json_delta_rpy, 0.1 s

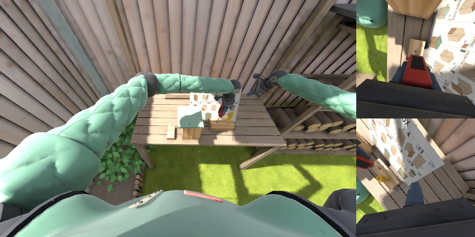R 803 -517 1064, 36 24 -90, 86 -45 22, 0. L 721 -335 986, 0 0 -100, 100 -6 0, 43. Base. Head 0 52. Camera 141 -10 1642, 61 1 -79, 0 -100 -1

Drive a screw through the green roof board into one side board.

{"left": {"position": {"x": -0.1, "y": -0.3, "z": 7.2}, "grip": 0.30}}
